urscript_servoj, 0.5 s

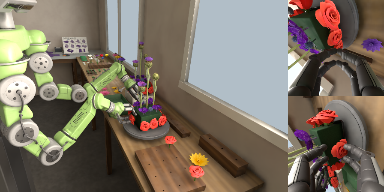R joints -34 -4 19 112 13 -88 -128, 553 58 977, 77 27 -58, -61 5 -79, 42, tips 18 -30 147, 18 28 146, -18 27 146, -18 -29 147. L joints 18 5 55 61 76 -114 -51, 652 223 1014, 54 -47 -70, 3 84 -54, 0, tips 18 9 146, 18 -4 146, -18 -6 146, -18 7 146. Torso joints 698. Base. Camera 355 -890 1530, 26 88 -40, 96 -26 4
servoj([-0.5918, -0.0620, 0.3396, 1.9510, 0.2354, -1.5345, -2.2296]) # right
rq_move(170) # right
set_thumb([0.018, -0.030, 0.147]) # right
set_index([0.018, 0.028, 0.146]) # right
set_middle([-0.018, 0.027, 0.146]) # right
set_ring([-0.018, -0.029, 0.147]) # right
servoj([0.3175, 0.0872, 0.9602, 1.0711, 1.3194, -1.9887, -0.8879]) # left
rq_move(255) # left
set_thumb([0.018, 0.009, 0.146]) # left
set_index([0.018, -0.004, 0.146]) # left
set_middle([-0.018, -0.006, 0.146]) # left
set_ring([-0.018, 0.007, 0.146]) # left
set_torso([0.698])
set_base([0.000, 0.000, 0.0000])

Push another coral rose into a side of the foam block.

servoj([-0.5336, 0.0909, 0.6431, 1.7532, 0.6560, -2.2416, -1.5308]) # right
rq_move(165) # right
set_index([0.018, 0.030, 0.146]) # right
set_middle([-0.018, 0.030, 0.147]) # right
servoj([0.3169, 0.0864, 0.9609, 1.0720, 1.3189, -1.9890, -0.8871]) # left
set_thumb([0.018, 0.006, 0.145]) # left
set_index([0.018, -0.002, 0.145]) # left
set_middle([-0.018, -0.003, 0.145]) # left
set_ring([-0.018, 0.003, 0.144]) # left
